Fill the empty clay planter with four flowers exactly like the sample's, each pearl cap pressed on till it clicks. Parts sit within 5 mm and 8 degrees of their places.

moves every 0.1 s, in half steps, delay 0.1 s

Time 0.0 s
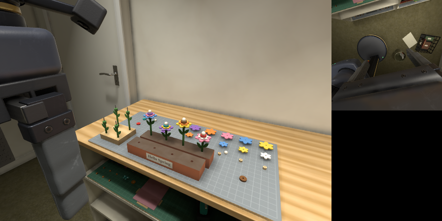C523 R470531280500600500590500457110e390447281

hold
B502498500
B506492499
R502500501 B511484498
B516476497
B521469496
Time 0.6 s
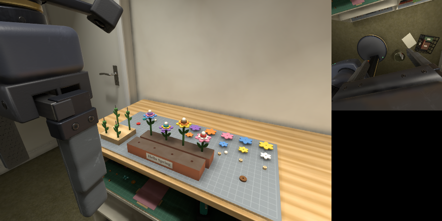C523 R475531280500600500590500456110e394447282

B526463495
B529458495
B532453495
B536448494
B538446493
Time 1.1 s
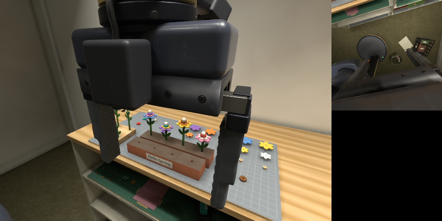C523 R503531282500600500589500455110e420447285

B538445493
B539444493
B538445493
B537447493
B534450494
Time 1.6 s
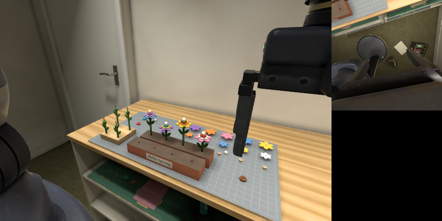C523 R541531283500600500588500452110e457447289

B531454494
B528459495
B524466496
B519473497
B515479497
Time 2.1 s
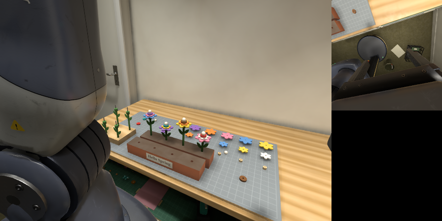C523 R568531284500600500587500451110e486447291

B509487498
hold
hold
hold
hold
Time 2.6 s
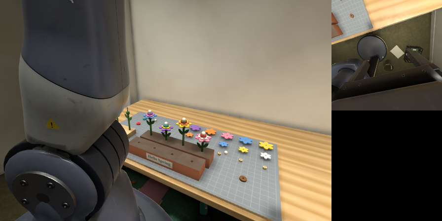C523 R573531284500600500587500450110e494447291

hold
R486496513500500500460
R469496529500500500460
R452500549500500500460
R438504562500500500460
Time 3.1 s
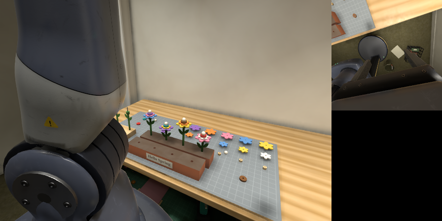C523 R569530288500600500587500450093e490446292

R429506571500500500460
R425510574500500500460
R424512575502500501460
R424514575502500501468
R423516577
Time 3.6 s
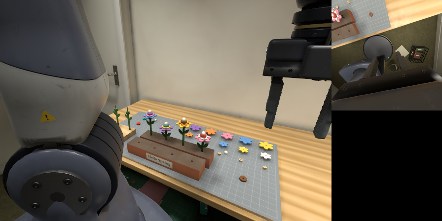C523 R549533308501600500587499450048e473445294

R424516575
R424516575
R425516578
R426516576
R423518577
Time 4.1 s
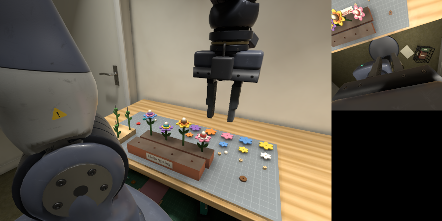C523 R528538328501600500587499450030e463445288

R423520577
R426520576
R427520575
R426522576
R425522578
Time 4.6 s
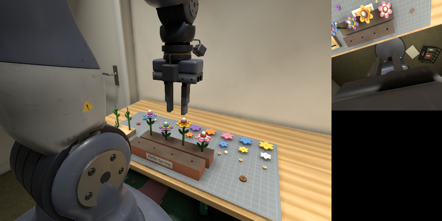C523 R507543349501600500587499450030e467445285

R426522576
R426524576
R426524576
R426524576
R426526576
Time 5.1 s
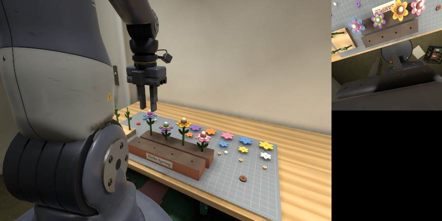C523 R486550369501600500587499450030e473445299

R426530576502502501500
R427530575
R427532575
R431534572
R432538568
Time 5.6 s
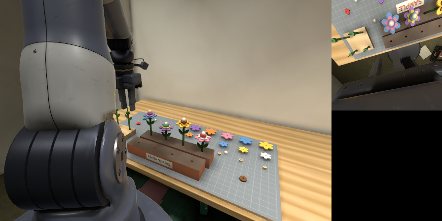C523 R465558390501600500586499449030e471449320

R437540564
R449540554
R463540541
R478534525
R489526512
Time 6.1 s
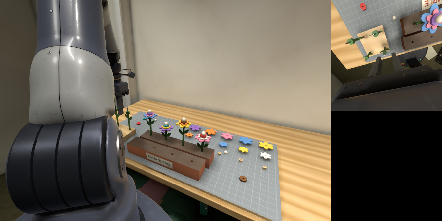C523 R451569404501600500586499449030e464457339

R495514504
hold
hold
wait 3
R504496497
hold
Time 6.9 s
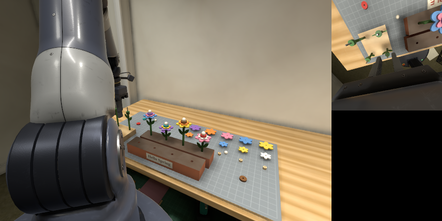C523 R450572405500600500586500449030e463459342

R502498496
hold
hold
R496514491499500502500
R490528484
R493540487
